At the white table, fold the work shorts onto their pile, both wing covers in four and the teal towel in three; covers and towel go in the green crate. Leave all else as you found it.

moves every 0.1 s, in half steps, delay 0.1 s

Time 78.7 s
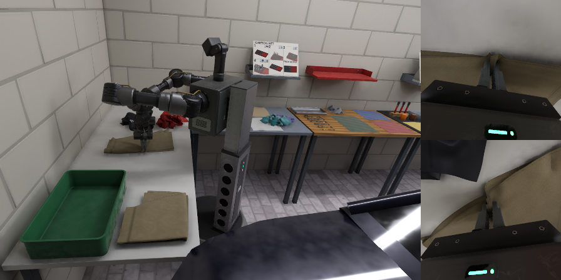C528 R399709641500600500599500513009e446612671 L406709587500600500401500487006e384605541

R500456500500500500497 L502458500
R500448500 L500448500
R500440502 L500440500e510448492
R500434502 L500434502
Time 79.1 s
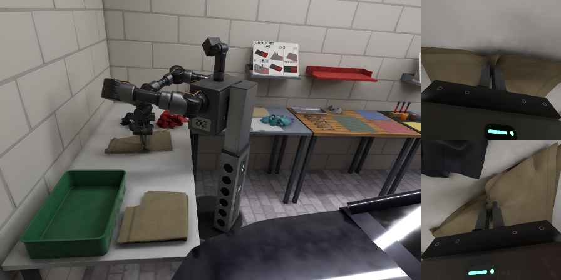C528 R399700641500600500599500513009e446606673 L406700587500600500401500487006e385599539

R502430502 L502430502
R500428502 L502428502
R500430504 L500430502
R500430502 L500430500
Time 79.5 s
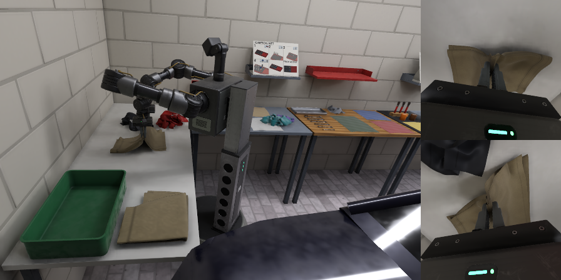C528 R399686641500600500599500513009e448596674 L406685588500600500401500487006e388587537

R502430504e512448494 L500430502e522444488
R502430504 L502430502
R502428506 L502428504
R502428506e520442488 L502430506
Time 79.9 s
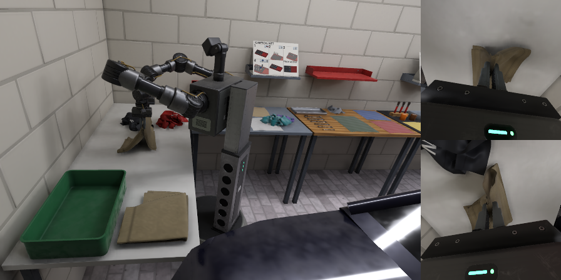C528 R399671642500600500599500513009e451586674 L405670588500600500401500487006e393576534

R502430508e522440486 L502430508
R502430510 L504430508
R502430510 L504430508
R502430510e524450484 L502430510
